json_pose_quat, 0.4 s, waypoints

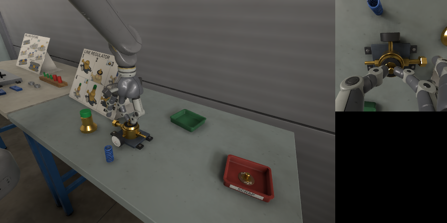R 461 -244 94, 0 0 -100, 41 91 0, 8, tips 0 -17 176, 30 95 176, 0 14 178, -30 94 177. Base. Camera -55 -491 441, 86 16 -49, 22 -98 5
{"arm": {"position": [0.461, -0.244, 0.094], "rotation": [0.001, -0.211, -0.978, 0.000], "gripper": 0.008, "thumb": [0.000, -0.017, 0.176], "index": [0.030, 0.095, 0.176], "middle": [0.000, 0.014, 0.178], "ring": [-0.030, 0.094, 0.177]}, "base": [0.000, 0.000, 0.000]}

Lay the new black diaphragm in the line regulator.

{"arm": {"position": [0.462, -0.244, 0.103], "rotation": [0.001, -0.084, -0.996, 0.000], "gripper": 0.000, "thumb": [0.000, -0.007, 0.171], "index": [0.030, 0.096, 0.176], "middle": [0.000, -0.005, 0.170]}}
